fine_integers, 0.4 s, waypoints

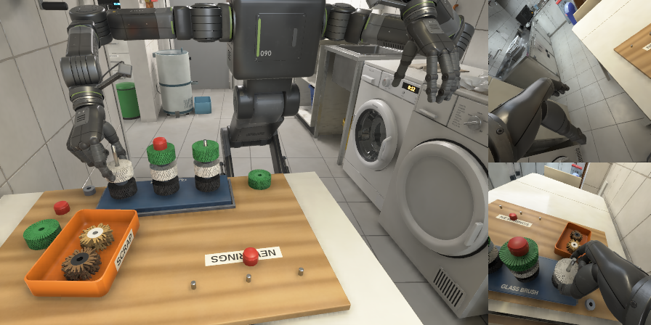R 436 -465 106, 8 33 -94, 97 -23 0, 33, tips 15 14 124, 15 79 125, 6 45 62, -10 43 56, -22 42 51. L 481 183 259, 0 0 -100, -100 0 0, 96, tips 15 12 123, 21 -106 124, 4 -106 125, -13 -107 122, -28 -104 102. Base. Camera 1007 -305 421, -85 18 -49, 20 98 1
43585,-46504,10577,-22719,-17985,-4024,3286,1524,1385,12413,1485,7873,12512,607,4467,6250,-1031,4321,5608,-2205,4205,5118,48077,18286,25942,-22208,22208,32,9600,1505,1197,12309,2111,-10567,12423,396,-10621,12529,-1255,-10689,12155,-2811,-10440,10220,0,0,0

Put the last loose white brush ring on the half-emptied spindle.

43604,-46427,10282,-22734,-17987,-4015,1895,1429,1386,12413,1485,7774,12512,608,4470,6242,-1062,4271,5549,-2138,4121,5105,48074,18288,25943,-22211,22212,22,9600,1503,1196,12309,2111,-10564,12424,395,-10617,12530,-1256,-10692,12153,-2811,-10438,10222,7,0,0
